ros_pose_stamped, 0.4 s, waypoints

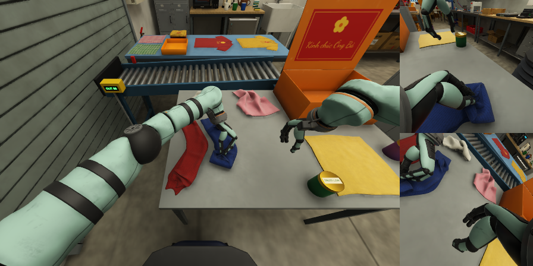R 467 -294 110, -31 0 -95, 95 0 -31, 40, tips 13 13 104, 18 66 105, 3 65 105. L 483 -92 37, -62 25 -74, 12 97 23, 0, tips 13 -31 105, 19 -42 106, 4 -38 103. Base. Head 0 36. Camera 212 -2 475, 64 0 -77, 0 -100 0
right_pose: {position: {x: 0.4667, y: -0.2941, z: 0.1099}, orientation: {x: -0.700, y: -0.697, z: 0.110, w: 0.111}}
right_gripper: {position: 0.0397}
right_thumb: {thumb_x: 0.0129, thumb_y: 0.0132, thumb_z: 0.1042}
right_index: {index_x: 0.0175, index_y: 0.0656, index_z: 0.1050}
right_middle: {middle_x: 0.0032, middle_y: 0.0653, middle_z: 0.1052}
left_pose: {position: {x: 0.4834, y: -0.0921, z: 0.0369}, orientation: {x: -0.017, y: -0.933, z: -0.130, w: 0.335}}
left_gripper: {position: 0.0000}
left_thumb: {thumb_x: 0.0132, thumb_y: -0.0315, thumb_z: 0.1049}
left_index: {index_x: 0.0187, index_y: -0.0424, index_z: 0.1056}
left_middle: {middle_x: 0.0036, middle_y: -0.0377, middle_z: 0.1031}
base: {forward: 0.0000, left: 0.0000, turn_left: 0.000}
head: {pan: 0.001, tilt: 0.621}

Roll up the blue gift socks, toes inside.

right_pose: {position: {x: 0.4666, y: -0.2943, z: 0.1099}, orientation: {x: -0.700, y: -0.697, z: 0.110, w: 0.111}}
right_gripper: {position: 0.0402}
right_thumb: {thumb_x: 0.0130, thumb_y: 0.0131, thumb_z: 0.1042}
right_index: {index_x: 0.0175, index_y: 0.0660, index_z: 0.1047}
right_middle: {middle_x: 0.0030, middle_y: 0.0656, middle_z: 0.1045}
left_pose: {position: {x: 0.4834, y: -0.0922, z: 0.0369}, orientation: {x: -0.017, y: -0.933, z: -0.130, w: 0.336}}
left_gripper: {position: 0.0195}
left_thumb: {thumb_x: 0.0131, thumb_y: -0.0198, thumb_z: 0.1043}
left_index: {index_x: 0.0174, index_y: -0.0588, index_z: 0.1058}
left_middle: {middle_x: 0.0029, middle_y: -0.0594, middle_z: 0.1050}
